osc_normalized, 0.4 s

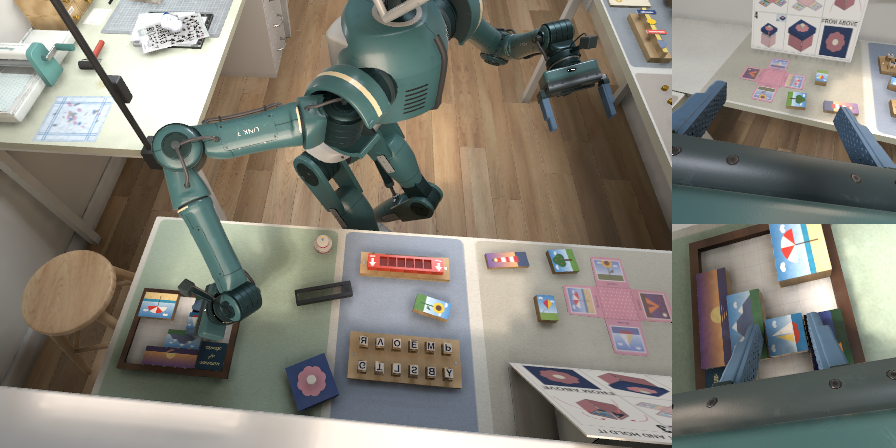R -38 -679 37, -59 -35 -73, -51 86 0, 46. L 446 131 254, 68 -65 -34, -73 -64 -22, 110. Base. Camera 389 -701 907, -31 40 -86, 81 58 -2

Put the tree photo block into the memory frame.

[0.208, 0.152, 0.256, 0.021, -0.041, 0.108, -0.28, 0.000, 0.000, 0.000, 0.000, 0.000, 0.000, -1.00, 0.000, 0.000, 0.000]
